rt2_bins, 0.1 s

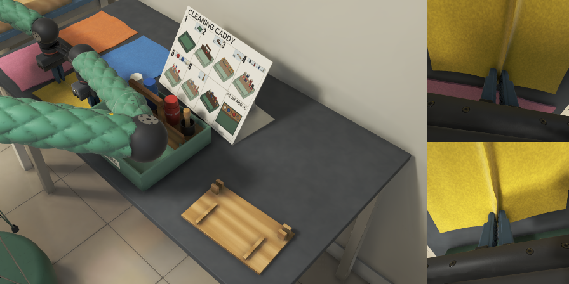R 605 -140 816, 0 -1 -100, 100 -4 0, 4. L 615 83 816, 0 0 -100, -100 4 0, 7. Base. Camera -30 -1273 1929, 51 46 -72, 67 -74 0

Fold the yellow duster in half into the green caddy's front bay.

0 128 128 131 128 128 128 255 128 128 131 128 128 128 237 128 128 128
